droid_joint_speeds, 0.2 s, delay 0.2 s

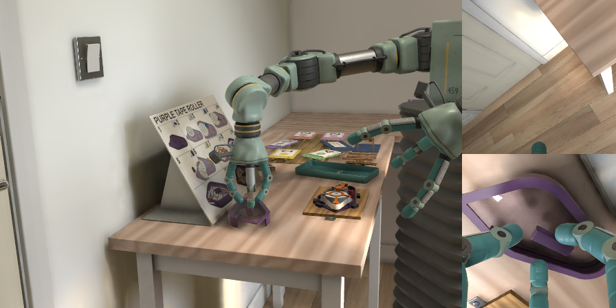R joints 84 13 -92 59 -124 101 -60, 618 -94 56, 0 0 -100, -26 -97 0, 34, tips 0 -25 146, 22 13 147, -22 13 147. L joints 30 58 -9 121 -127 89 -126, 505 280 203, 57 -52 -64, -72 -69 -8, 142, tips 0 82 147, 71 -41 147, -71 -41 147. Torso joints 339. Base. Camera 1013 1015 441, -30 -93 -23, -95 31 -4

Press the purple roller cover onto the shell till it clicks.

[-0.05, 0.00, 0.00, -0.02, -0.01, -0.05, 0.00, 0.83, 0.000, 0.005, 0.000, -0.007, -0.001, 0.000, 0.002, -0.006, 0.000, 0.04, 0.01, -0.01, 0.00, 0.01, 0.03, 0.01, 0.00, 0.000, 0.000, 0.000, 0.000, 0.000, 0.000, 0.000, 0.000, 0.000, -0.013, 0.000, 0.000, 0.00]
